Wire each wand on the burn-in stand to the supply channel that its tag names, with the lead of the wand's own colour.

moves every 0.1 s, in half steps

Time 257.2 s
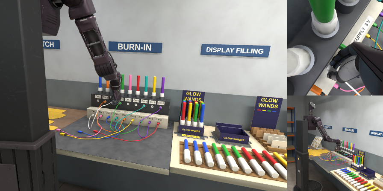C512 R445570527441573535575566489011t511525605i518550605m506547606r492536547l482535543e451506449

Rt502495500i501511500m500516499r500498505l500498505
Rt501498500i501505500m500516499r500499504l500499503
Ri501500500m500514500r500499506l501498503
Rm500513501l501499502
Rt500501500m500513501r500499504l501499502
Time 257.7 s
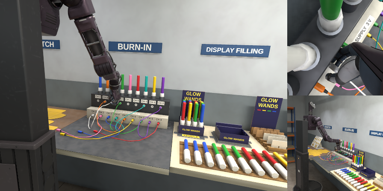C512 R444570528442573535575565489024t513520605i520558605m505555603r492534553l482532547e450506449

Rm500513502
R514506495m500514502l500500501
R513506489l500500501
R513506485m501513501
Rl500500501
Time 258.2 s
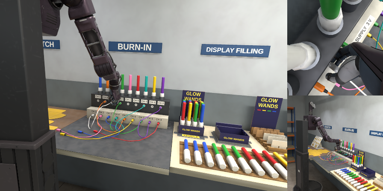C512 R444570528441573535575565489025t513521605i520558605m505558605r492534555l482532549e450506448

R513506487
Rm500513501
Rl500501501
R513506487496502502500m499512501
R513506485494504502500t500502500m499504501
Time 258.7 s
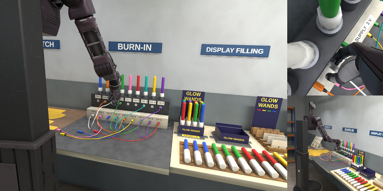C512 R443570527441573535575566489025t513521605i520558605m506559606r492534555l482533550e450506448

R508510477492506503500t501515496i499493499m499494498r500500499l500500499
R506510473490506505500t504532486i498484495m499484493r500500498l500500498
R501504486t506543473i497477490m499477488r500500497l501500498
Rt504532480i498482492m499483491l501500498
Rt503524487i500486495m500488495r500500498l501501498
